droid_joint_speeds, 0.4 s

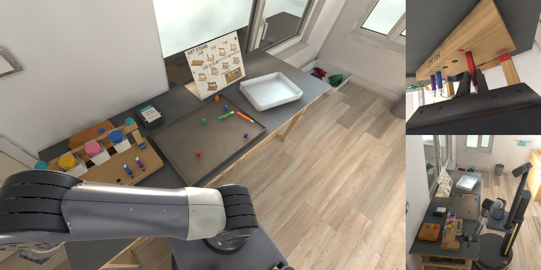R joints -66 63 78 -67 63 -45, 430 390 104, 76 -31 -57, 38 93 -1, 16. Torso joints 527. Base. Camera 4 117 784, 51 -31 -80, -52 -86 0

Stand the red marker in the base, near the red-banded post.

[0.00, 0.06, -0.02, -0.02, -0.01, 0.04, 0.93, 0.000, 0.000, 0.000, 0.000]
